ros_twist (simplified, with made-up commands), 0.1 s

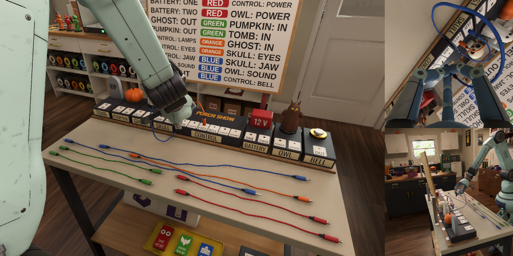R 515 29 127, 70 18 -69, 66 20 72, 1, tips 0 -5 141, 10 2 143, -10 2 143. Base. Camera -41 -224 491, 77 30 -56, 36 -93 0

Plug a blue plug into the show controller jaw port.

twist: {linear: {x: 0.125, y: 0.034, z: -0.069}, angular: {x: 0.05, y: -0.06, z: -0.01}}
gripper: {position: 0.000}
thumb: {thumb_x: 0.000, thumb_y: 0.000, thumb_z: 0.000}
index: {index_x: 0.000, index_y: 0.000, index_z: 0.000}
middle: {middle_x: 0.000, middle_y: 0.000, middle_z: 0.000}
cmd_vel: {linear: {x: 0.000, y: 0.000}, angular: {z: 0.00}}
